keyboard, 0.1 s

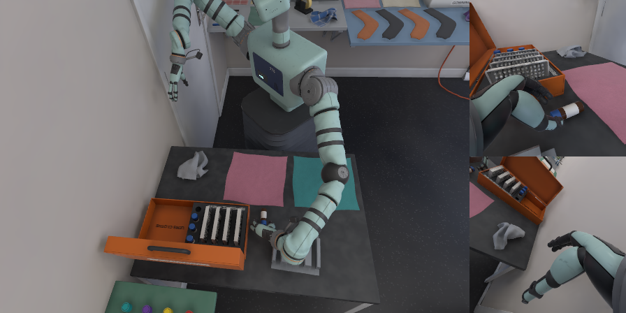R -288 736 893, 0 100 0, -42 0 -91, 81, tips 13 -10 103, 18 89 104, 3 90 105. L 31 969 398, 5 74 67, 99 3 -11, 36, tips 13 -15 105, 18 -64 105, 3 -64 105. Base. Camera 1010, -6 80 59, 100 8 0

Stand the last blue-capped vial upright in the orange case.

L> f2 w1 x1
